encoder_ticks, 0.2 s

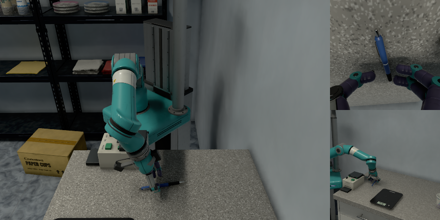R joints -50 54 54 -131 -90 22, 327 443 24, -30 21 -93, -66 -75 5, 26, tips 0 -21 108, 10 21 109, -10 18 109. Torso joints 536. Camera 703 854 612, -60 -61 -52, -71 71 -1
1482,2667,2657,552,1025,2297,26,0,-21,108,10,21,109,-10,18,109,536

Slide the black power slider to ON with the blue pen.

1418,2659,2616,436,998,2363,25,0,-20,108,10,19,109,-10,18,109,536
